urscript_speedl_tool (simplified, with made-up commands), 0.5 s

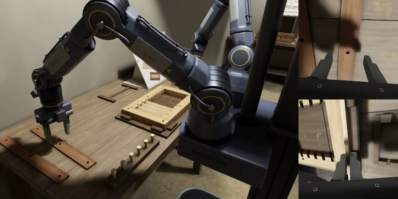R 222 423 1088, -22 92 -33, 50 40 77, 6. L -313 472 647, 0 100 0, 60 0 80, 60. Base. Camera 1338, 1 44 90, 100 -2 0

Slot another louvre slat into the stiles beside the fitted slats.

right: speedl(in_tool([0.020, -0.207, 0.101, 0.58, -0.01, -0.01]), a=5)
right: rq_move(255)
left: speedl(in_tool([0.000, 0.000, 0.000, 0.00, 0.00, 0.00]), a=5)
left: rq_move(117)
set_base([0.000, 0.000, 0.000])
